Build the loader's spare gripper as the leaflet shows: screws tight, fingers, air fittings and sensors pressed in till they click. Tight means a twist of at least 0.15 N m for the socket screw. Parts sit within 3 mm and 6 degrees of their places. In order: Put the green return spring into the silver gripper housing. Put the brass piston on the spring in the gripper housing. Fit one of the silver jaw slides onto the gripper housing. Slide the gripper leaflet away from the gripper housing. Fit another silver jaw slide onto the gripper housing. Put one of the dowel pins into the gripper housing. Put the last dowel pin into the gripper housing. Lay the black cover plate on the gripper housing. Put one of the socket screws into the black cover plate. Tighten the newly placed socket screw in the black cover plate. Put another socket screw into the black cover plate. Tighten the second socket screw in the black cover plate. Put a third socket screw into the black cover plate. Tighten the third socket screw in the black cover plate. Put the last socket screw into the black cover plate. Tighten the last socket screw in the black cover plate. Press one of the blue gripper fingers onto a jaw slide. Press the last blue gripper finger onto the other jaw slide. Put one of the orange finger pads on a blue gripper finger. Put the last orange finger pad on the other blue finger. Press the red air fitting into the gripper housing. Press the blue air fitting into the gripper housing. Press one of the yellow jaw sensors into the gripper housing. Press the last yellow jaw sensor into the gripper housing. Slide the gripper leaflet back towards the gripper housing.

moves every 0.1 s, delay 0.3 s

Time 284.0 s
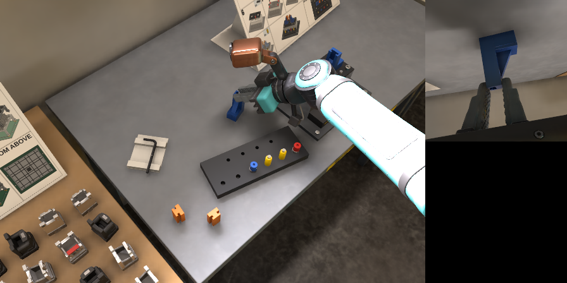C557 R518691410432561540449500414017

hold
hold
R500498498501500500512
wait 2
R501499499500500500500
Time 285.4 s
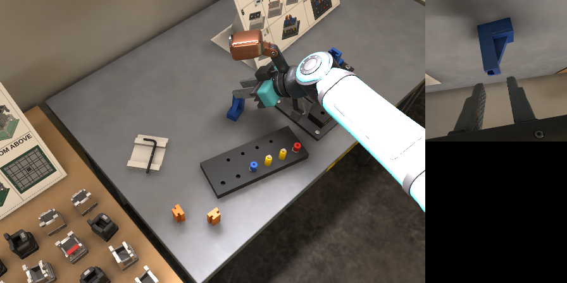C557 R518683410434563541447499415029

R502489499488530488500
R503493499487532489500
R503495498485533490500
R503497497484534491500
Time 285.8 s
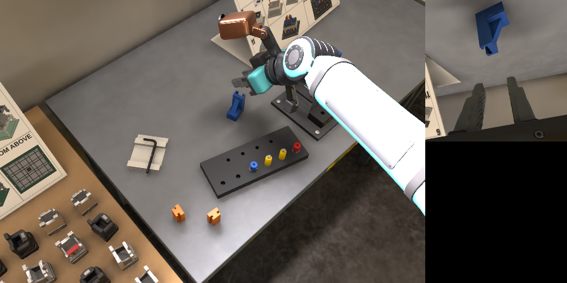C557 R519676410455575548426499432029

R502499496482534493500
R501500495481535494500
R501500494481535496500
R499501493480534498500
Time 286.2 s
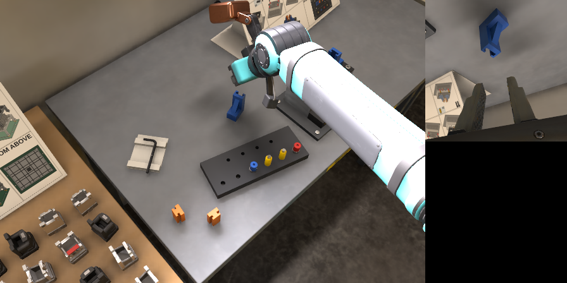C557 R519675410481587545407499464029

R498502492480534500500
R497503492480534502500
R496504493480533504500
R496504493483530505500
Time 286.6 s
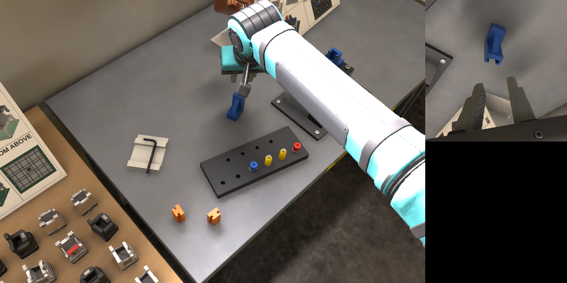C557 R519675408500596529400499502029

R496505494486525505500
R497507495490517504500
R498508496493511503500
R499507498
